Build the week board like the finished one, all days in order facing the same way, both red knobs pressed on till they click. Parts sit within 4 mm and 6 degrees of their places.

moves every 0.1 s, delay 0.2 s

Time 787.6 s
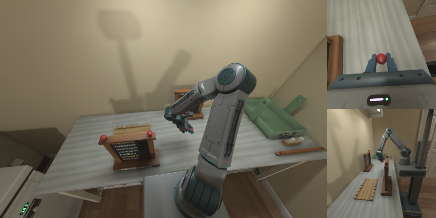C545 R552658360568574503507498400026e561549332

R492459542501479500500
R491460541501479500500
R490461541501479499500
R489460540502479499500e499490483
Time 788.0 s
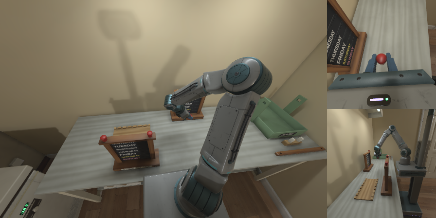C545 R549642377563574523536498407026e561541322

R488460540502480499500e501492485
R487460541502480499500e501494488
R485461542503479498500e501497493
R483462543504479498500
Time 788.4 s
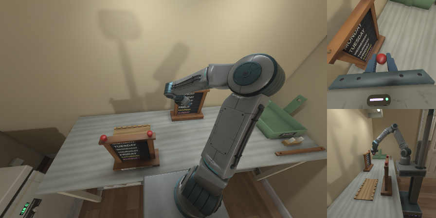C545 R544626394555573541561499420026e560536315

R482466545504480497500
R480472547504480497500
R480487545504481497500e506513519
R482501539505483497500e508516522
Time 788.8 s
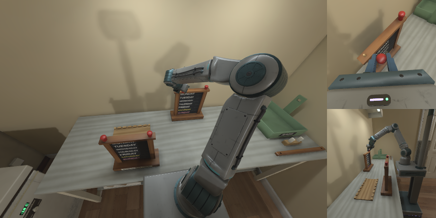C545 R536611412543569558581499441026e561536314

R487513527504488498500
R492519515503492498500
R497516505
R499510501
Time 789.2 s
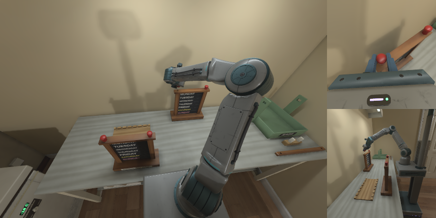C545 R530612426532565569591499459026e563541321

hold
hold
hold
R501501500
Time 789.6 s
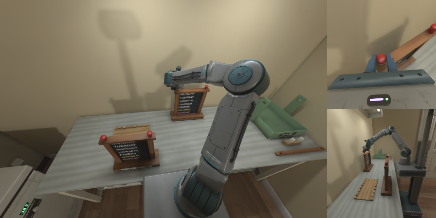C545 R529615426531564571592499461026e563543324

R501502499
R501504499
R500505499
R500505499
R500505500
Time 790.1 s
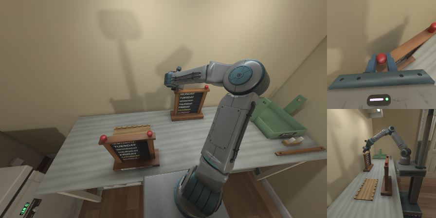C545 R529616426531564570592499461026e564543324

R500505500
R500505500500500501500
R500505500
R500505500
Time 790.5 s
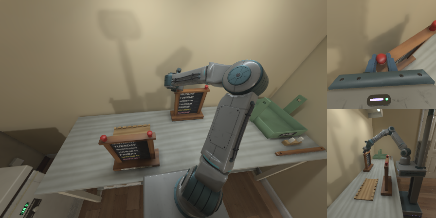C545 R529619426531564570592499461026e564544325

R500505500
R500505500
R500505500
R500507500
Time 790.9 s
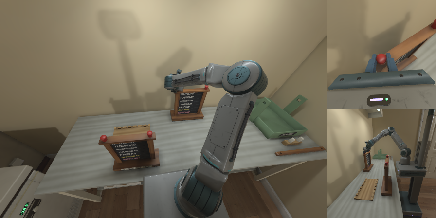C545 R529621426530564571592499461026e564545326

R500508500
hold
R500501501500500500500
R500501501499500500500
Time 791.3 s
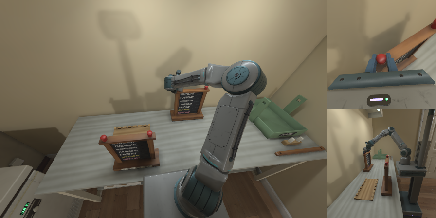C545 R529621426531563571592499461025e563545326

hold
hold
hold
hold
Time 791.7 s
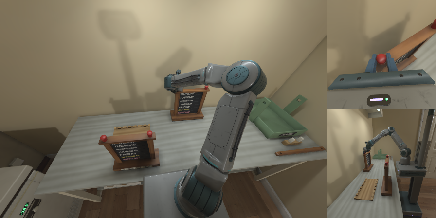C545 R529621426531563571592499461025e563545326

hold
R501501500499500501500
R501500500
hold
hold
R500499500
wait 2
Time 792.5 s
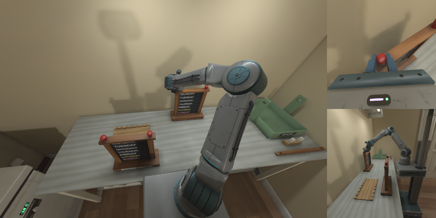C545 R530621426531564570592499461025e564544325

R500499500500500500528
hold
hold
hold
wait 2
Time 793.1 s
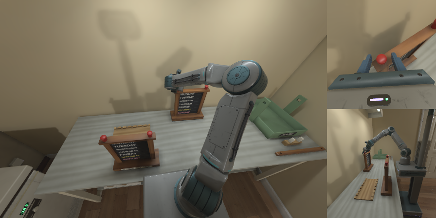C545 R529620426531564570592499461053e563544325

R498497496
R496493492
R494488485
R493486479
R494485472e495482475
R497489466500500500540e495481471
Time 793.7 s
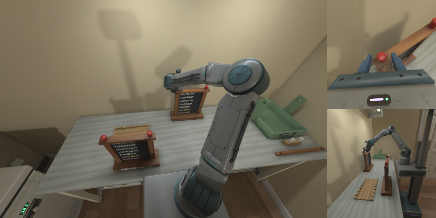C545 R528618423531564570592499461053e562542322

R500493462500500500540e493479466
R502497459500500500540e489479463
R502499460500500500524
R503500464
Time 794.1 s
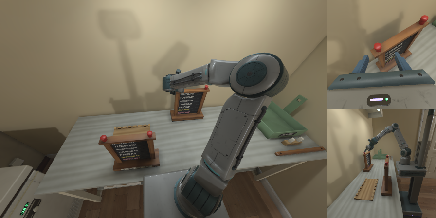C545 R527614410531564571592499461086e560534311

R502500473
R501501482
R501501491
hold
